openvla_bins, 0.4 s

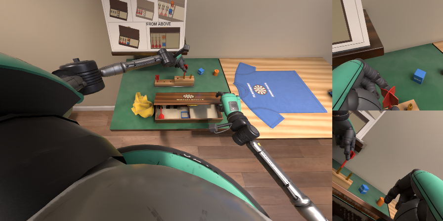R 250 -49 585, -1 -15 99, -2 -99 -15, 16, tips 15 25 124, 15 68 125, 6 43 74, -10 40 66, -21 39 60. L 116 -258 727, 58 39 72, 0 88 -48, 11, tips 15 -28 124, 15 -65 126, 6 -43 74, -10 -40 66, -22 -40 59. Base. Head 24 59. Camera 636, 0 -50 -86

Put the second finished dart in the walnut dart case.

128 128 128 128 128 128 37 128 128 128 128 128 128 128 128 128 128 128 128 128 128 128 128 129 130 125 197 90 30 128 128 128 128 128 128 128 128 128 128 128 128 128 128 128 128 128 128 128 128
